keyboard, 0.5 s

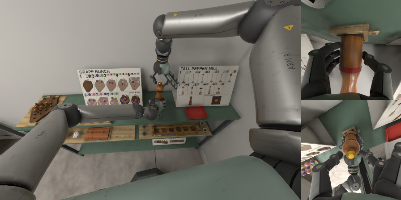R 62 408 493, 0 100 0, 96 0 -29, 41, tips 0 -30 145, 23 102 130, 0 29 147, -23 99 132. L 62 577 487, 25 52 82, -96 0 29, 51, tips 0 35 145, 23 -32 146, 0 -34 146, -23 -31 146. Base. Camera 636, 0 76 65, 100 0 0

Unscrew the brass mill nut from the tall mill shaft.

R> e60 L> x15
